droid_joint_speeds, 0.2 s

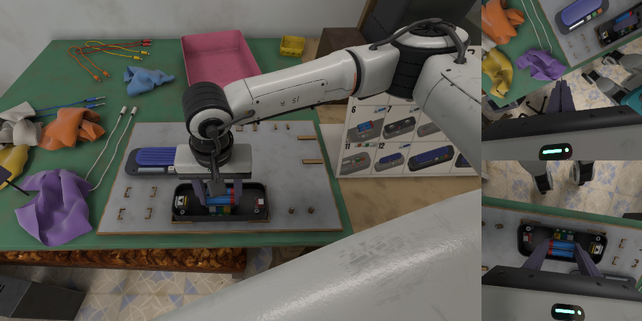R joints 81 27 -96 110 -101 84 -75, 379 -67 37, 0 0 -100, 34 94 0, 64. L joints 96 52 -78 106 -82 105 16, 435 245 228, 0 0 -100, -63 -78 0, 2. Torso joints 374. Base. Head -21 54. Camera 138 -26 513, 55 -21 -81, -35 -94 0

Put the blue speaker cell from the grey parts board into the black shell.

[0.00, 0.00, 0.00, 0.00, 0.00, 0.00, 0.00, 0.39, 0.00, 0.00, 0.00, 0.00, 0.00, 0.00, 0.00, 1.00, 0.000, 0.000, 0.000, 0.00, 0.00, 0.00]
